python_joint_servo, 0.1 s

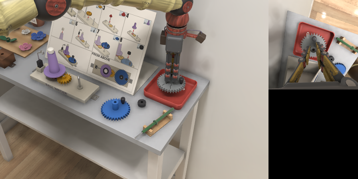R joints 34 65 10 40 0 66 -134, 714 -469 86, -1 0 -100, -99 -17 1, 19. Torso joints 254. Base. Camera -199 -692 873, 68 27 -68, 37 -93 0
arm.servo_j([0.602, 1.129, 0.170, 0.693, -0.004, 1.147, -2.341])
arm.gripper.move(0.019)
torso.move(0.254)
base.move(0.000, 0.000, 0.000)

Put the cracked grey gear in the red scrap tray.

arm.servo_j([0.601, 1.145, 0.171, 0.686, -0.004, 1.136, -2.341])
arm.gripper.move(0.010)
